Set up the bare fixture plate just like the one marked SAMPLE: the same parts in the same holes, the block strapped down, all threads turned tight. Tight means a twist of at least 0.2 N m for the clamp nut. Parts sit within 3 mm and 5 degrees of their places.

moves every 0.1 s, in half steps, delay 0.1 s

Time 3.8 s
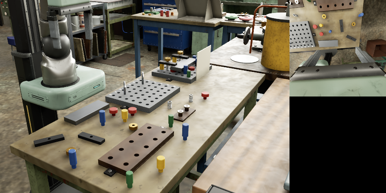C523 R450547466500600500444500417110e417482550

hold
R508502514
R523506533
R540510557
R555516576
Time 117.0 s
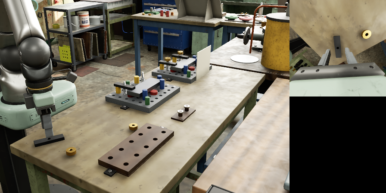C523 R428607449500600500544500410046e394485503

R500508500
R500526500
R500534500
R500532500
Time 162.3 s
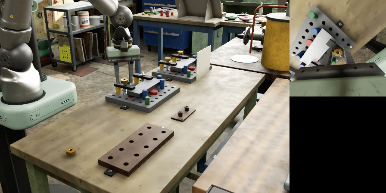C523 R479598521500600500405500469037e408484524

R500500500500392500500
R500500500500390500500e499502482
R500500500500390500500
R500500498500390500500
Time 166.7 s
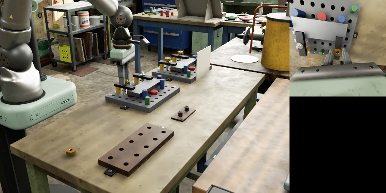C523 R479598522500600500453500412026e408484522

R502502498500610500500
R502502498500608500500
R502502498498608500500
R502502498498610500500
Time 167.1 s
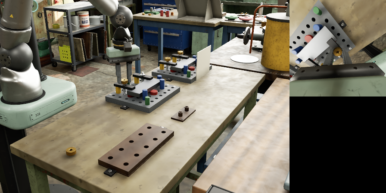C523 R479598522500600501403500476026e408484525

R502502498500610500500
R500502498500610498500e498500502
R500502498498610500500
R500502498500608500500
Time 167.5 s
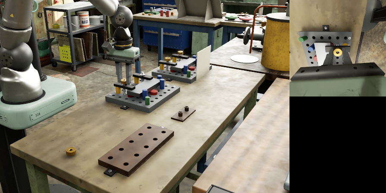C523 R479598522500600500418500557026e408483527

R500502498500602500500
R500502498500592500500
R500502498500566500500
R500502498500530500500
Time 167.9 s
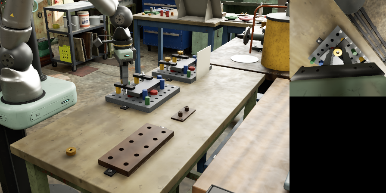C523 R479598522500600500481500598026e409483528

hold
hold
R500502500500500500511
hold
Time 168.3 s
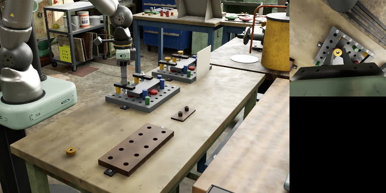C523 R479598522500600500494500600026e409483529

hold
hold
R500498500500494500500
R500492500500462500500
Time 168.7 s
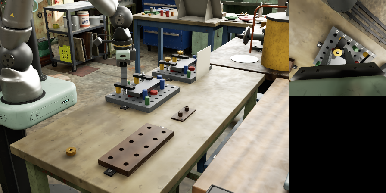C523 R479599521500600500494500600037e409484529

R500486500500430500500
R500484500498416500500
R500486500498414500476
R500490500500414500500
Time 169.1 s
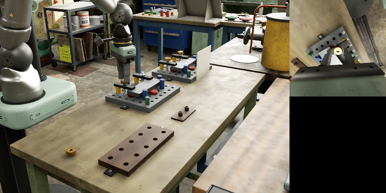C523 R479596521500600499445501583037e407483528

R500496500500412500500
R500500500500404500500
R500500500500394502500
R500500500500388502500
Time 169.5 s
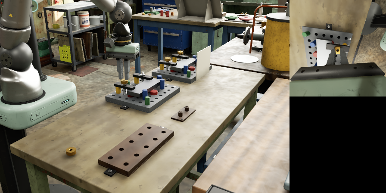C523 R479595521500600500403500526013e406483527

R502502500500386500500
R500502500500386500500
R500500500500388500500
R500500500500388500500
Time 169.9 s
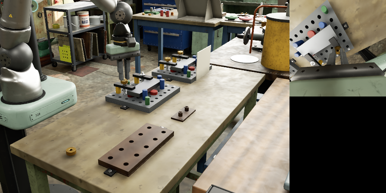C523 R479595521500600500418500443013e406483525

R500500500500386500500
R500500500500386502500
R500500500500386502500
R500502500500388500500
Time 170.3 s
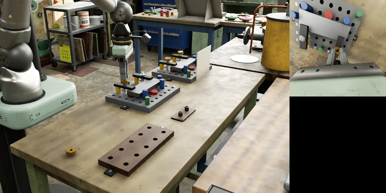C523 R479595521500600500491500400013e406483523

R498500500500388500500
R500500500500388500500e497502482
R500500500500386500500
R500500498500386500500
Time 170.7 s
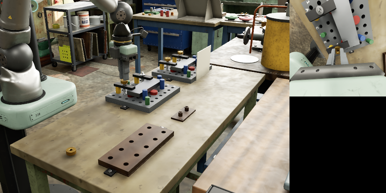C523 R479595521500600500570500428013e406483520

R500500500500386500500
R500500500500388500500
R500500500500390500500
R500502500500398500500
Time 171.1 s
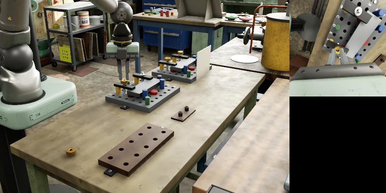C523 R479595521500600500600500507013e406484517

R500502500500416500500
R500504500500450500500
R500508500
R500510500
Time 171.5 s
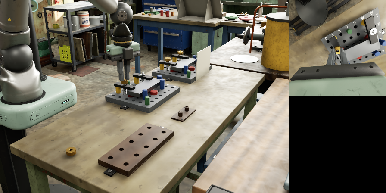C523 R479596521500600500583500555013e406485514

R500516500
R500522500
R500526500500506500500
R500528500500538500500
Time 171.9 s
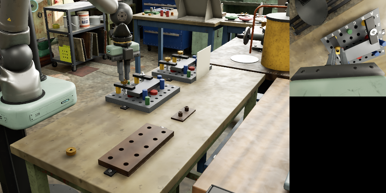C523 R479596521500600500583500555013e406485514

R500528500500572500500
R500528500500596500500
R500528500500610500500
R500528500500616500500
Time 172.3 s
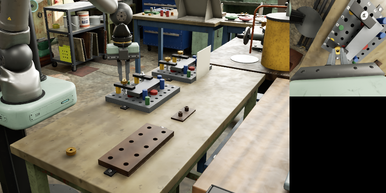C523 R479596521500600500600500501013e407484517

R500528500500616500500
R502528500500616500500
R502528500500618500500
R502528500500618500500
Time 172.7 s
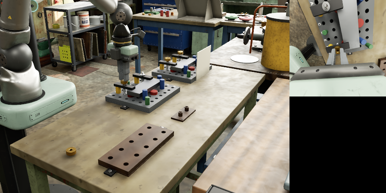C523 R479596521500600500565500424013e407484520

R502528500500616500500
R502528500500616500500
R502528500500616500500
R502528500500616500500
